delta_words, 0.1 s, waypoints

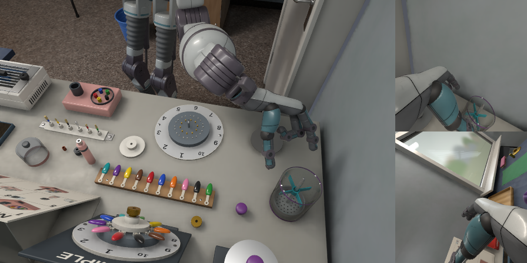R -653 311 613, 26 -5 -97, -96 13 -26, 119, tips 21 -14 152, 30 130 154, 6 130 155. L 215 529 329, 27 70 -66, -91 -4 -41, 68, tips 22 2 153, 22 -118 154, 8 -54 93. Base. Camera 670, 0 81 59, 100 0 0

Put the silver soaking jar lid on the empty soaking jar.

R up 1 tipaway 0 L left 8 down 23 away 69 tipaway 1 cw 2 tipright 1 close 18t500487500i500514500m500500499 B500500500
